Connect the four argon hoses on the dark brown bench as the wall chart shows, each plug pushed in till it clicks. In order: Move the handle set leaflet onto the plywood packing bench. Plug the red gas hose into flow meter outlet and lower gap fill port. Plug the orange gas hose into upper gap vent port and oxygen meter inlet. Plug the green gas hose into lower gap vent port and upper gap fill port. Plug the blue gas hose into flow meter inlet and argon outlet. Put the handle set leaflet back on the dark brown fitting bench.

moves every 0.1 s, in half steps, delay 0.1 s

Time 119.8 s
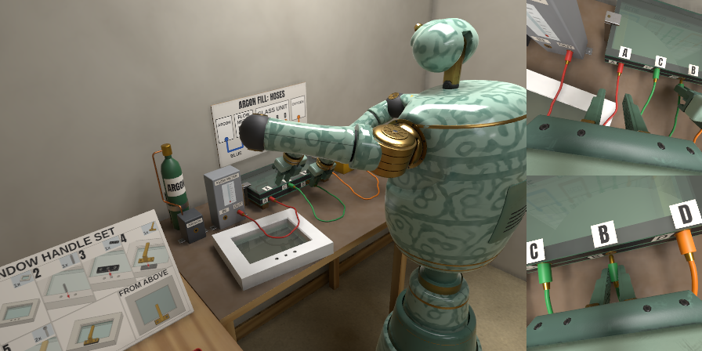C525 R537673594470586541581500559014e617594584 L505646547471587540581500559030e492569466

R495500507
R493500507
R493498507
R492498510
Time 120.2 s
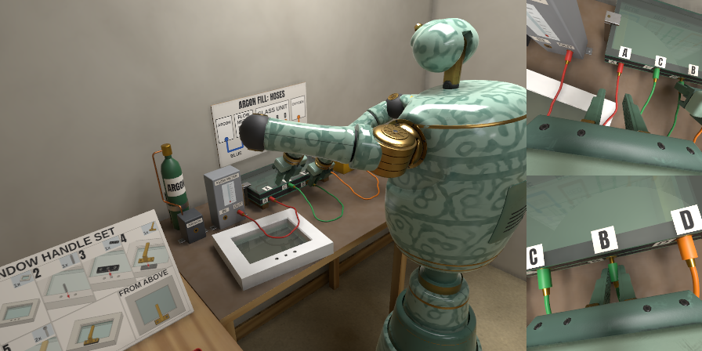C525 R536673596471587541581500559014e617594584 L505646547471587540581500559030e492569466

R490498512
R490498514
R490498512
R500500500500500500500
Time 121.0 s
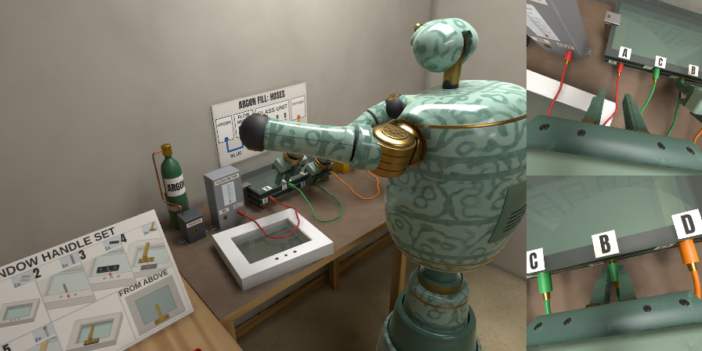C525 R536673597471586541581500558014e616594583 L505646548471587540581500559030e492569466

hold
R498498502
R493498507
R488498514
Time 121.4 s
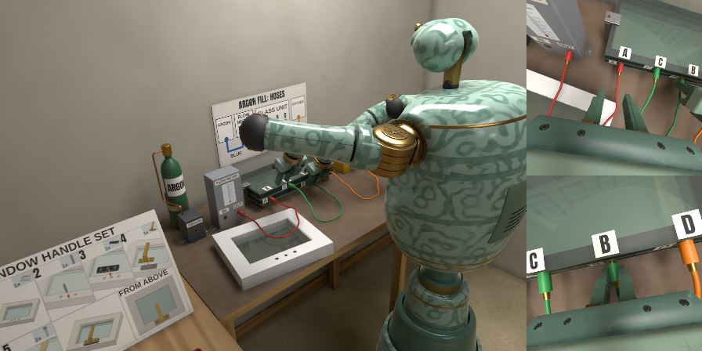C525 R536673597471587540581500559014e616594583 L505646547471587540581500559030e492569466

R484496521
R480498526
R479496528
R479496528
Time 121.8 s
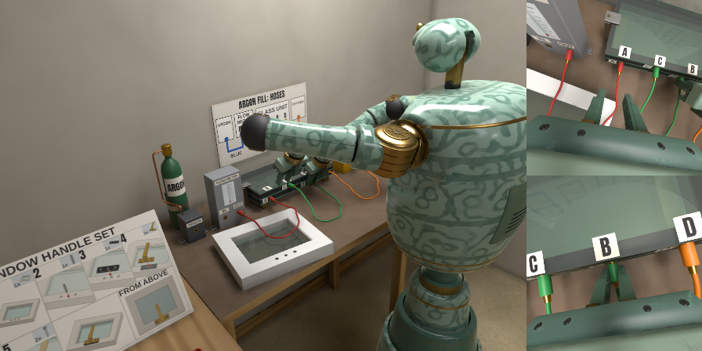C525 R535673598472588539581500558014e615595582 L506646547471587540581500559030e492569466

hold
hold
hold
R490496514
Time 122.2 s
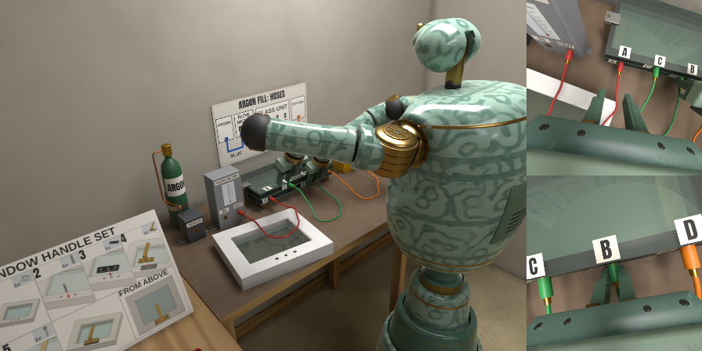C525 R535673598473588539581499558014e615595582 L506646547471587540581500559030e492569466

R495496505
R496496503
R496496503503500504516
hold
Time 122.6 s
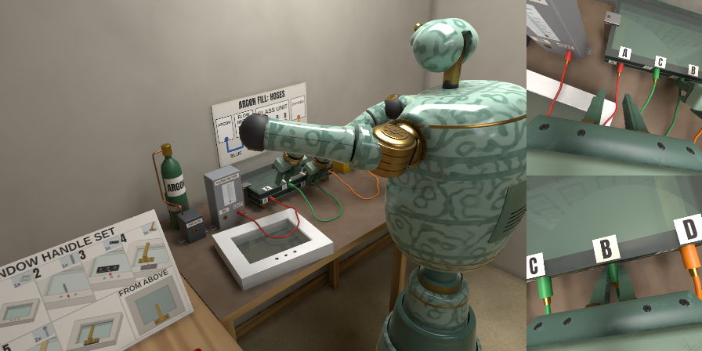C525 R535673598472587540581500558016e615595583 L505646548471587540581500559030e492569466

hold
hold
R504492497 L502498498500498500508
R508458490 L501498492500486500500
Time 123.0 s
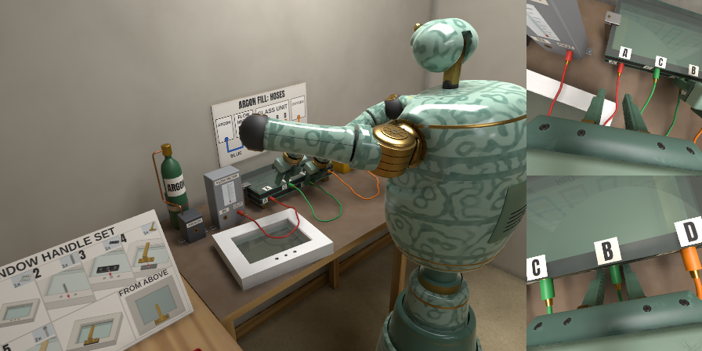C525 R534673599471587541581500558030e615595583 L505647547471587540581500559030e492569466

R516424485500502500508 L499500486500472500500
R535424490500510500500 L501500484500466500500
R554444496502522500500 L503500481500466500500
R570464504502532500500 L501500482500464500500
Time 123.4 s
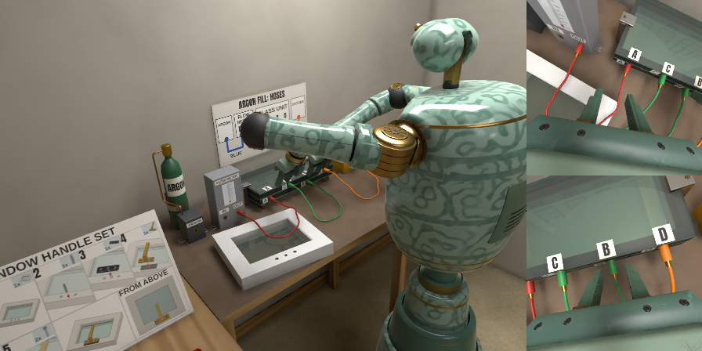C525 R539660596472586542584500554038e619586586 L505647545464587534568500573038e492569468

R579476508502538500500 L501500482500464500500
R586482513500540500500 L501500482500464500500
R588484513500540498500 L503500481500466500500
R587484511502542498500 L503500481500466500500
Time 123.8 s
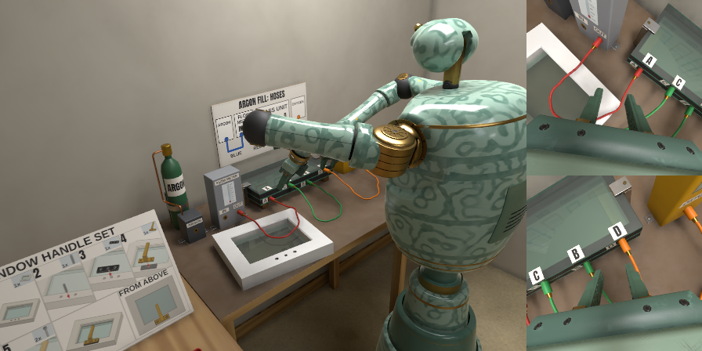C525 R555655598484586549595500531038e626578591 L505647541456587524547500588038e493568472

R587484511502542498500e535484516 L500500480500464500500
R587484509502542500500 L500500480500464500500
R587482511502542500500 L503500481500466500500
R587482509502542500500 L505500481500466500500
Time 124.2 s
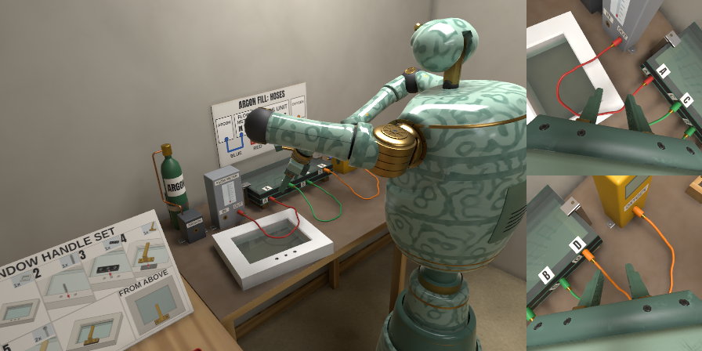C525 R573652600499585552600500502038e634574594 L505647537452587512523500597038e495568476

R587484509500540498500 L502500479498466500500
R587484509500540498500 L502500479498464500500
R589484508502542498500 L503500481500464500500
R589482506502542500500 L505500481500466500500
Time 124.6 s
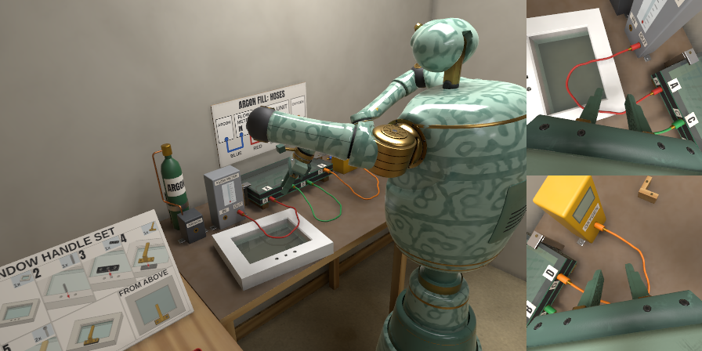C525 R591649602513585551597500474038e643571597 L506647533450587499498500600038e496568479

R582484505502540500500 L505500481500468500500
R553490503500526498500 L504500487500480500500
R522496500 L501500496500492500500
hold
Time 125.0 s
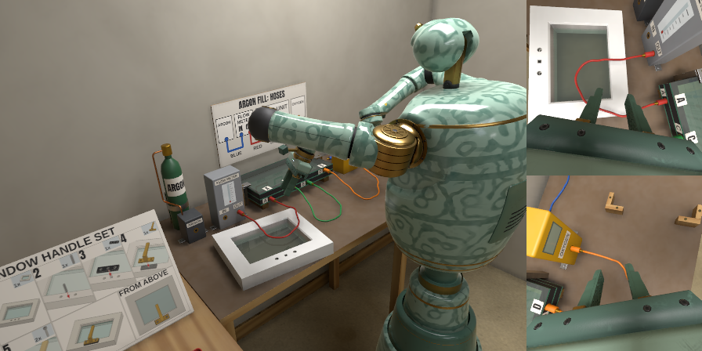C525 R604646603524585547589500454038e652568599 L507647530451587490479500598038e496569481

hold
hold
B500497500
B500493501
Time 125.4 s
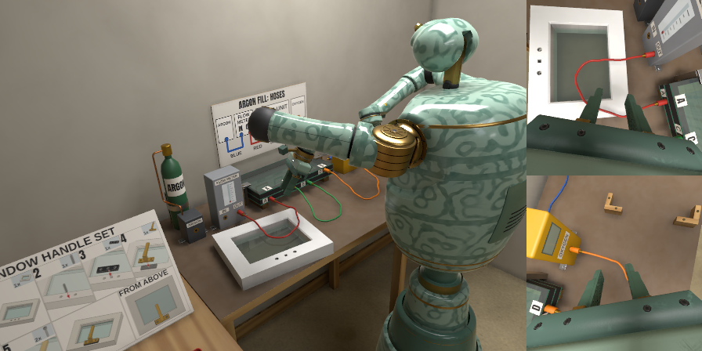C525 R604646603525585547588500453038e652568599 L506647530451587490479500598038e496569481

B499488503
R502500502 B499482504
B499476505
B500472507
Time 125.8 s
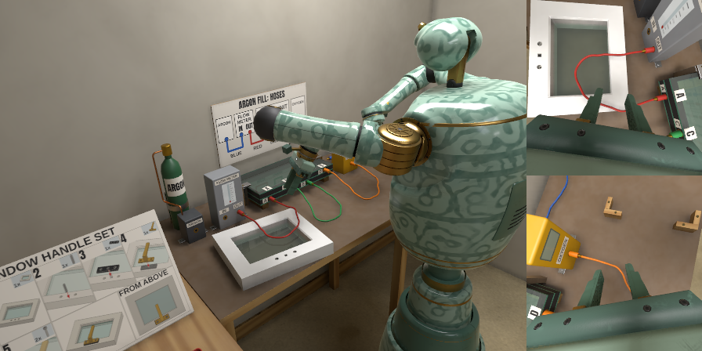C525 R608646606525585547589500454038e655568602 L511647532451587489479500598038e500569483

B500468508
B499463508
B499458509
B499454510
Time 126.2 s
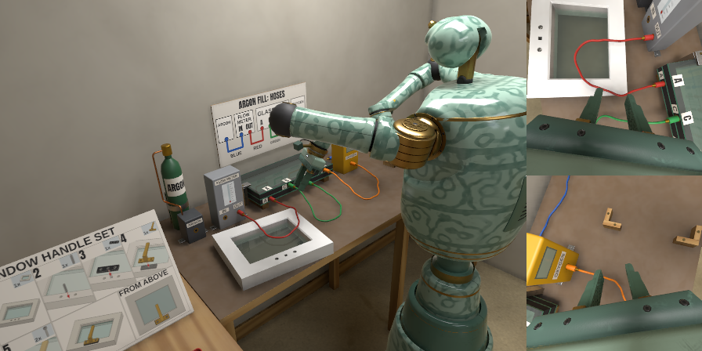C525 R616646614523585547590500456038e663568610 L521647538452587488476500597038e511569488

B499451511
B499448512
B499445513
B499442513
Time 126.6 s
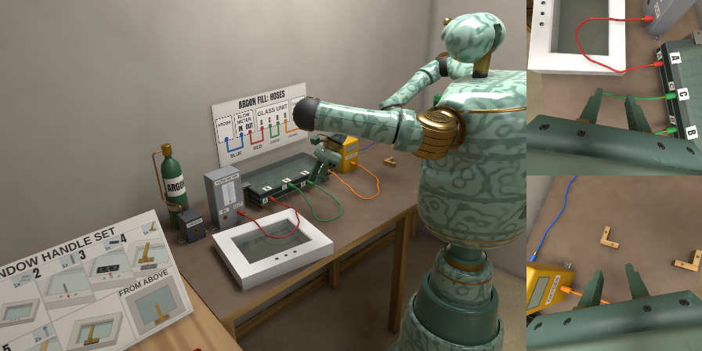C525 R629646626522585548591500459038e675568623 L536647547452587487473500596038e527569496

L502498500 B498440513
B499438514
B499437514
B499437514
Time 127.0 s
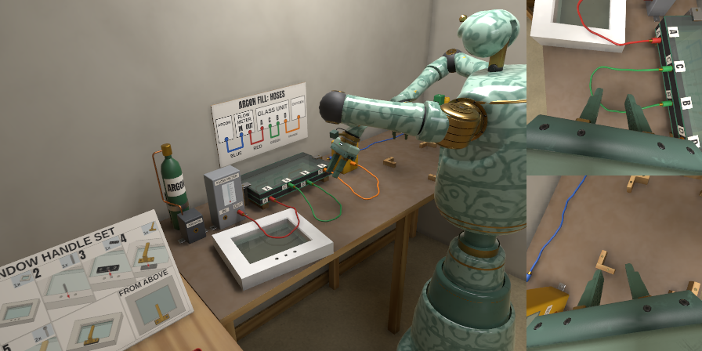C525 R644646641520585549593500463038e690568640 L554647558452587485469500595038e546569507

B498437514
B499437514
B499437514
B499438514
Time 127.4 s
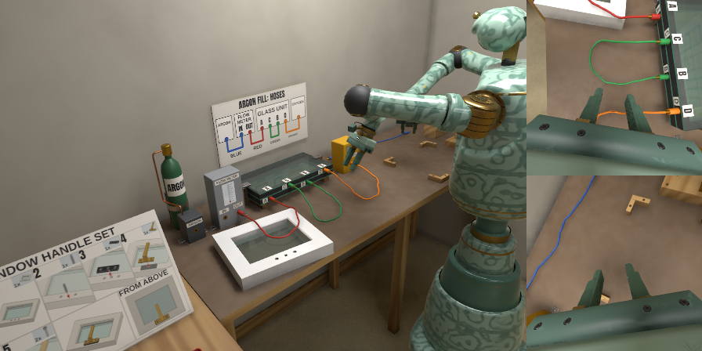C525 R658646657518585550594500467038e704568658 L572647571453587483465500594038e567569520

B499440514
B499442513
B499444512
B499447512
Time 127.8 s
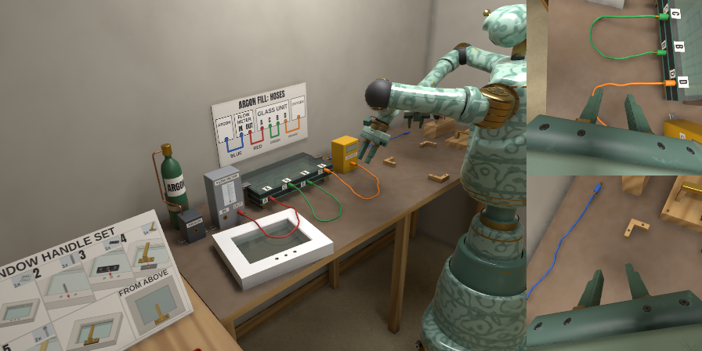C525 R671646674516585550595500470038e717568676 L589647584454587481462500592038e585569532

B499451511
B499455510
B499458509
B499462509
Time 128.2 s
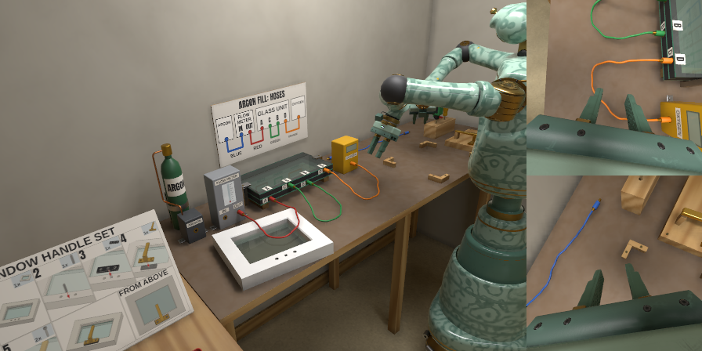C525 R681646687514585551596500473038e728568691 L602647594454587479459500591038e601569543

B499467508
B499472506
B499476505
B500481504
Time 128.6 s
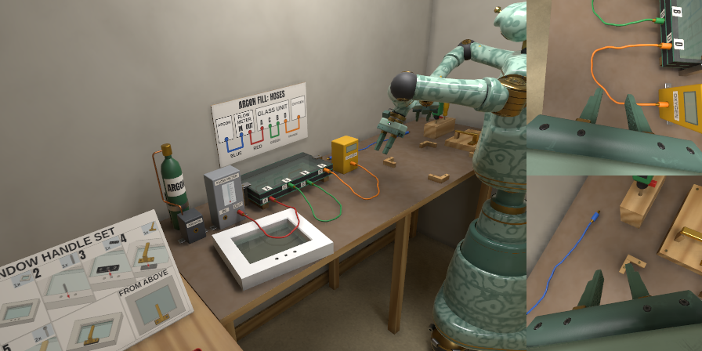C525 R688646696513585551597500475038e735568702 L610647602455587479457500590038e611569551

B500487503
B500492502
hold
hold
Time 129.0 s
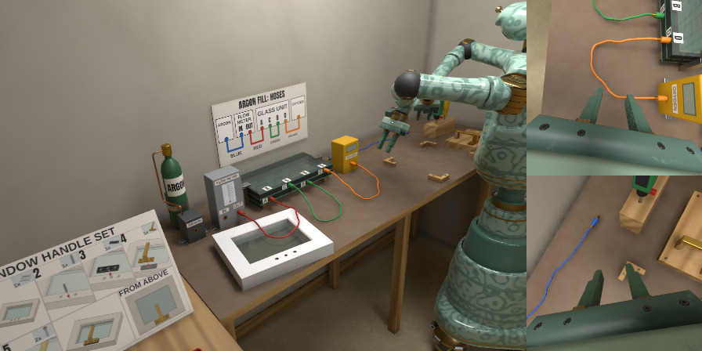C525 R690646699513585551597500476038e738568706 L613647605455587478456500590038e615569554

hold
hold
hold
R500510536500514502500
R501520573503530506500
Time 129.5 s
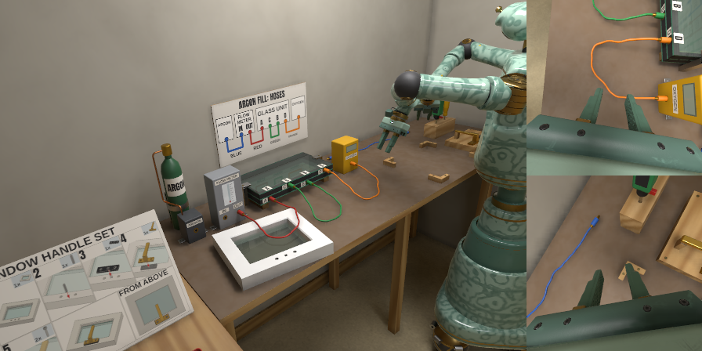C525 R690646699513585551597500476038e738568706 L613647604455587478456500590038e615569554

R502526591503538506500
R502524591503538506500
R502524589503538506500
R500524589505536507500
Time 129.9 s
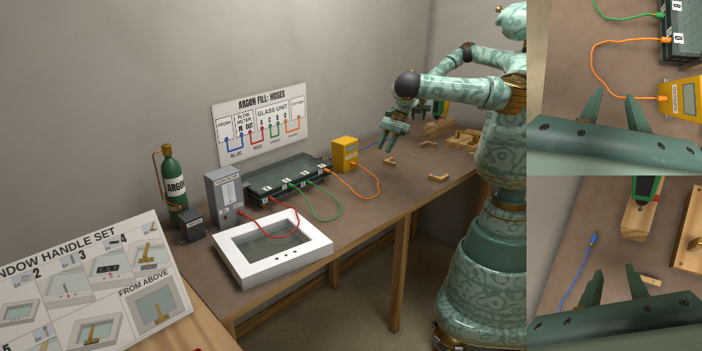C525 R690651716522585548589503454038e740573708 L613647604455587478456500590038e615569554

R500524589505536507500
R501526587503536508500
R500532579503536508500
R501540571505536507500
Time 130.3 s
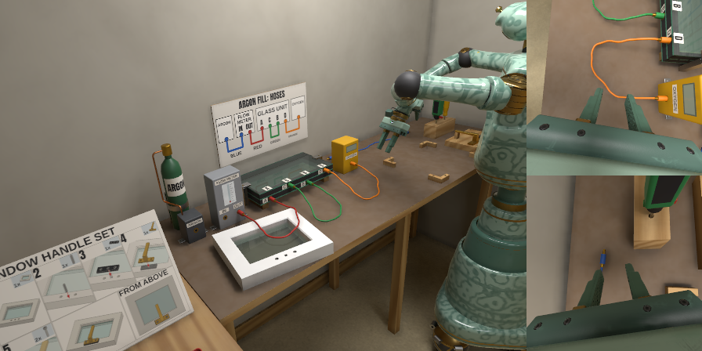C525 R690656734530585543573509432038e739579708 L613647604455587478456500590038e615569554

R500550559505538507500
R500556547503534506500
R501538526503522504500
hold
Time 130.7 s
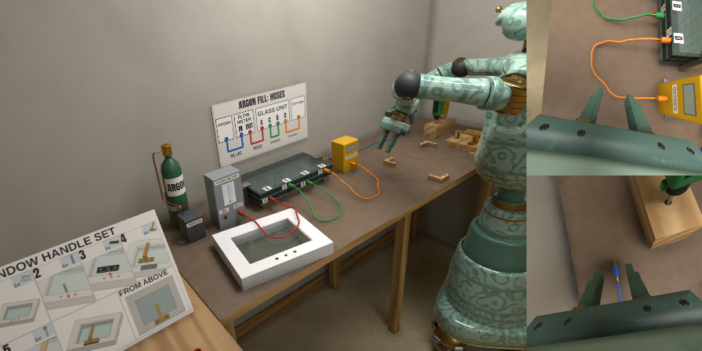C525 R690666747537586536552513415038e732590705 L613647604455587478456500590038e615569554

hold
hold
R500524500
R498548500500498500500
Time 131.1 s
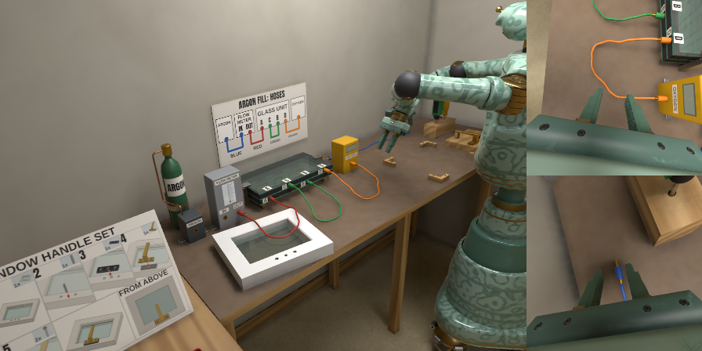C525 R690668748538586535549514414038e731592704 L613647604455587478456500590038e615569554

R498558500
R498550500
R500538500
R500526500
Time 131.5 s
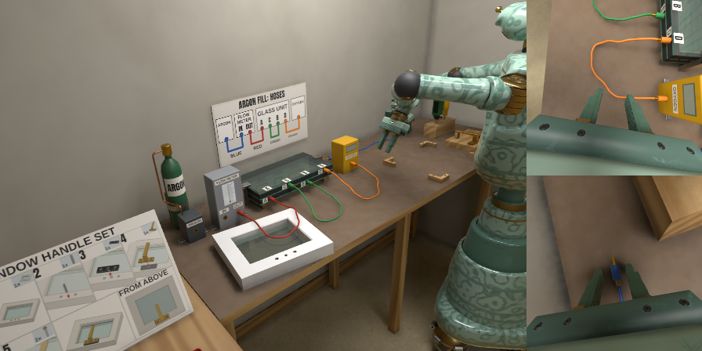C525 R689678749538586535549514414038e727600700 L613647604455587478456500590038e615569554

R500514500
hold
R500502500
hold
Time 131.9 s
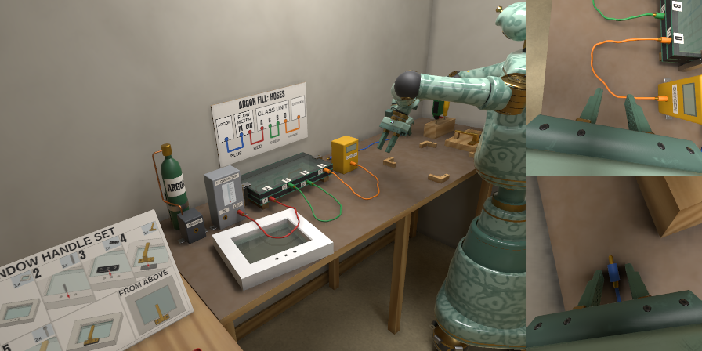C525 R689681749538586535549514414038e726603698 L613647604455587478456500590038e615569555

R500502500500498502462
hold
hold
hold
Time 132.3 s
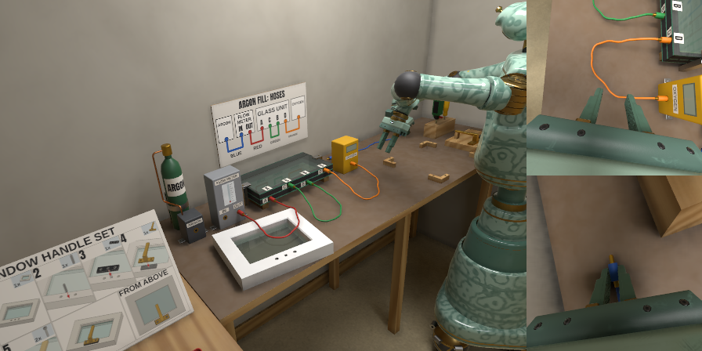C525 R689682749537586536550514415014e726603698 L613647604455587478456500590038e615569554

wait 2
R502466498500502500500 L502502514500502500500
R503436495 L503504528500504500500
R508424488498500498500 L504504536500506500500
R514432475498498498500 L504504536500506500500
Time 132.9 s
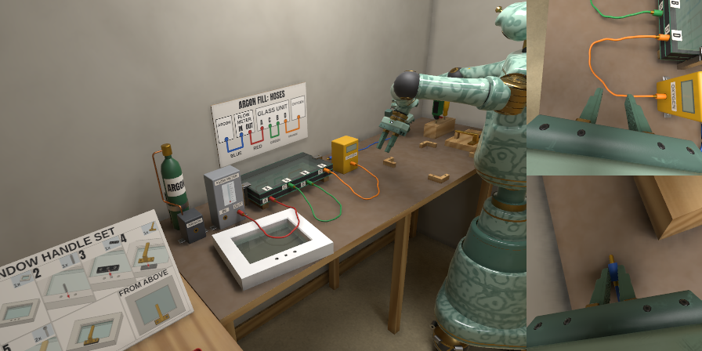C525 R689675749537586536549515414014e729597702 L613648607455587479457500590038e616570557

R519440458498494498500 L502506536500506500500
R525450447497492496500 L502506536
R528456440497490496500e542460521 L504504536500504500500
R529458438497490496500e542464517 L504504534500506500500
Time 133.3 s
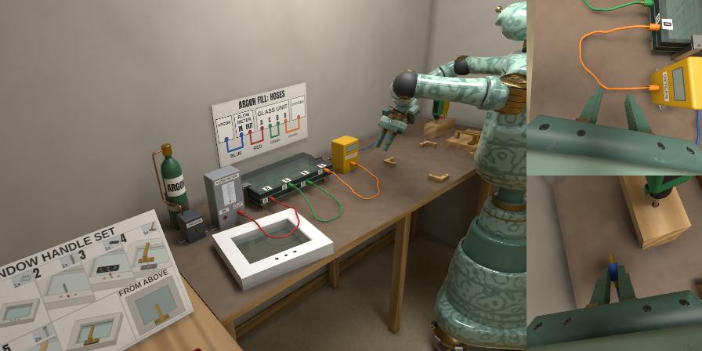C525 R693663741536586537553513416014e737586707 L614649615454587480461501592038e617571564

R529456436495490497500 L504504534502506500500
R529456436495490497500 L504504536502506502500
R529458436497490496500 L502506536500506502500
R529458436497490496500 L502506536500506500500
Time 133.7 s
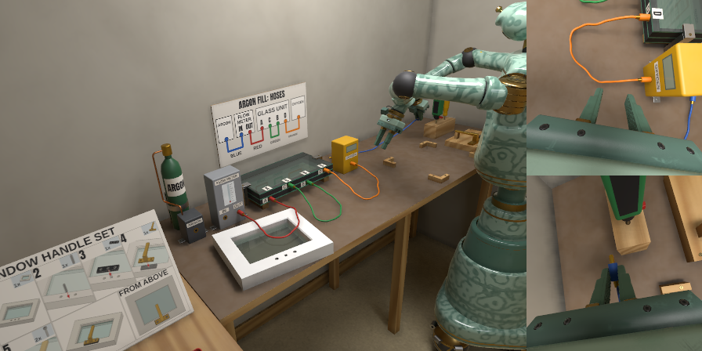C525 R699655728535586538560511421014e746578710 L614650622453587482464500593038e619572570

R529458436495490497500 L504504534500506500500
R531458435495490497500 L504504534502506500500
R531458435497490496500 L504506536502506500500
R529458436497490496500 L502506536500506500500
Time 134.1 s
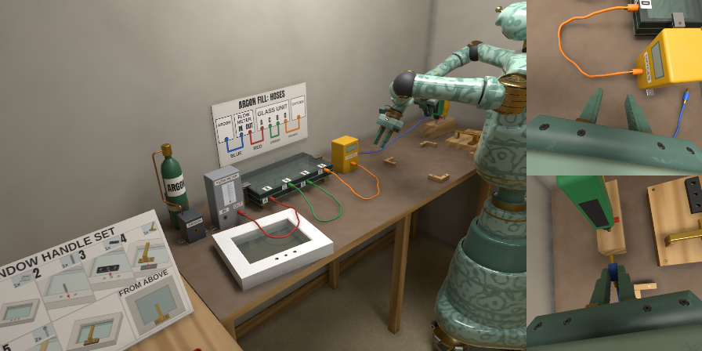C525 R705646715533586539566508426014e751571711 L615651630453587484468500595038e621574576

R527458436497490496500 L502504536
R529458436495490497500 L502504536500506500500
R529456436495490497500 L504504534
R529456436497490496500 L504504534502506502500
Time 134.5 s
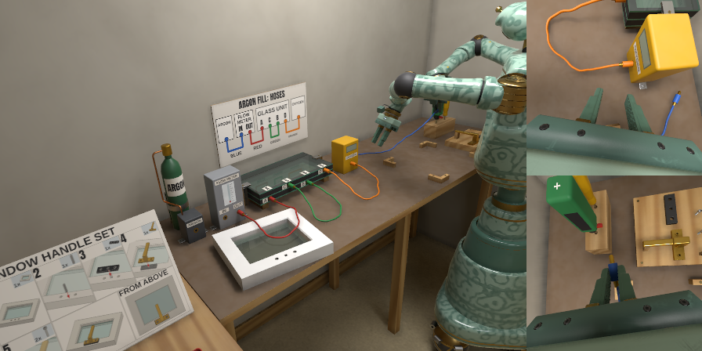C525 R711638702532586540572506431014e753565711 L615653638452587485472501596038e624575582

R529458436497488496500 L504504536502506502500
R529458436497488496500 L502504536500506500500
R529458436495490497500 L502504536500506500500
R529458436495490497500e493482493 L504506536500506500500
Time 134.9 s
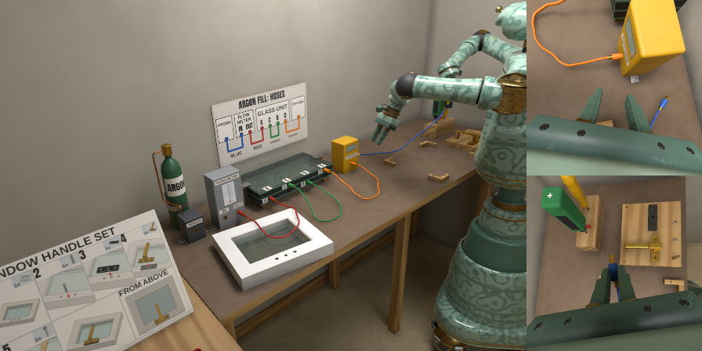C525 R717629689530586541578503437014e754559709 L616654645452587487475500597038e628577587

R529458436497490496500e487486494 L504506534500506500500
R528460440497490496500 L504504532
R517474460 L502502520
L501500508502502500500
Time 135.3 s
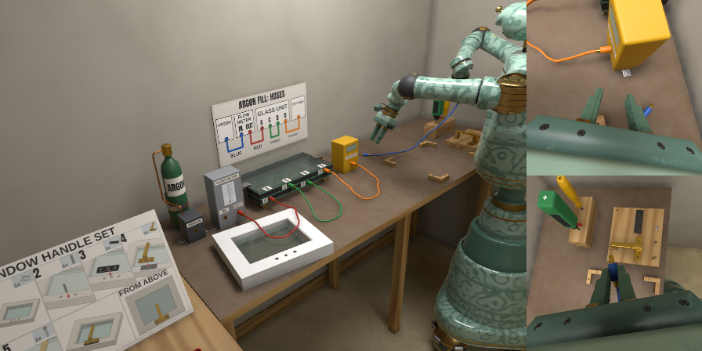C525 R723621676528586542582501443014e751556708 L617655652451587489479501598038e632580592

hold
hold
R502500498
hold
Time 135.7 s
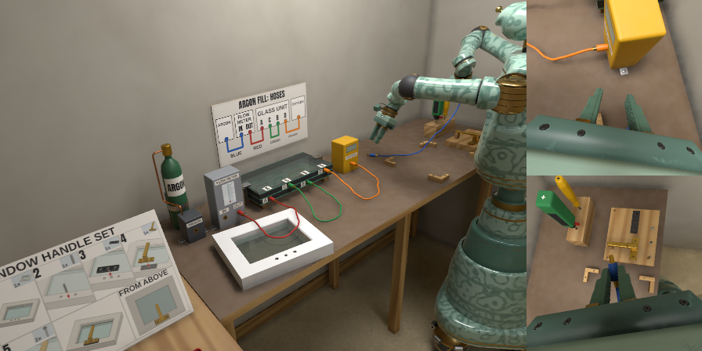C525 R723620674529586541583500444014e751555707 L617655654451587490480500598038e632580593

B500500494
B500499480
B499499462
B498498447
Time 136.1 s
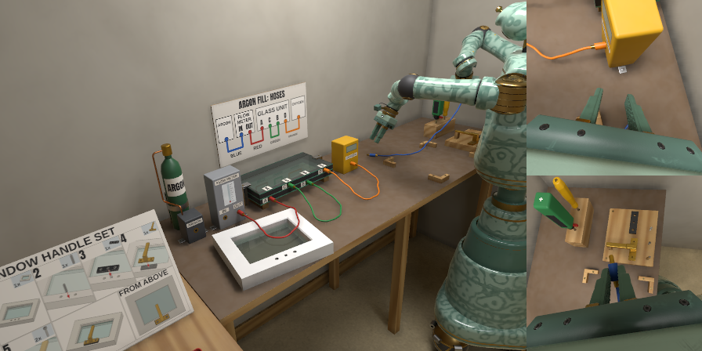C525 R725620674530586541581500442014e753555707 L618655656451587491482500598038e632580595

B498498439
B499498439
B499498446
R498498498 B499498460
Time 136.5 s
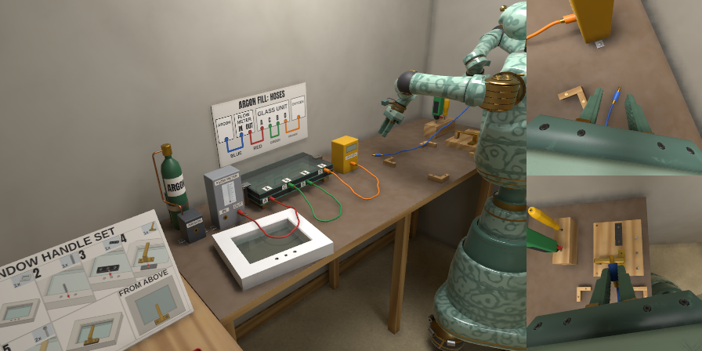C525 R742620676536587535571500429014e775555703 L634655675450587499498500600038e637580613

B500499479
hold
hold
hold
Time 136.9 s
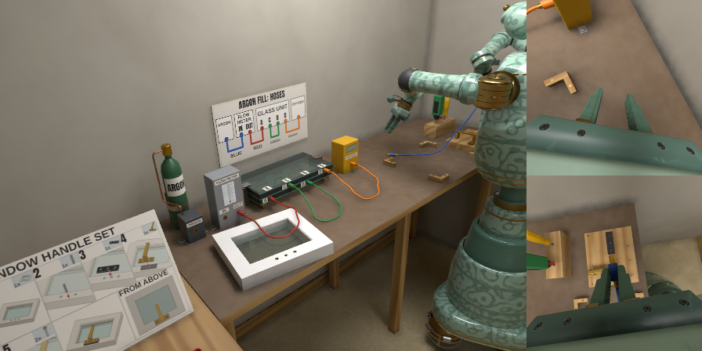C525 R750620675538587533565500424014e784555700 L642655683450587503506500600038e640580621

hold
L502498500
hold
hold
